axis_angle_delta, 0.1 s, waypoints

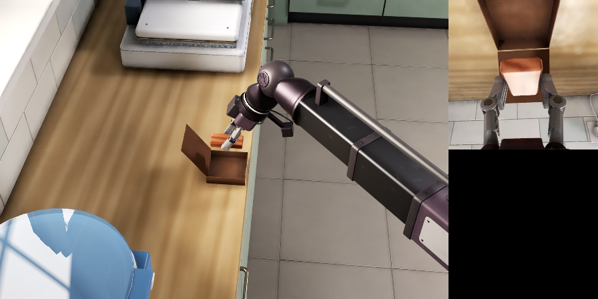R 600 577 101, 0 50 -87, -100 0 0, 33. Camera -392 467 1057, 71 8 -70, 10 -99 -2

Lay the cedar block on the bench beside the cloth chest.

position: 0.0 0.0 2.7; rotation: -0.95 0.31 -0.02 1.0; gripper: 2.5
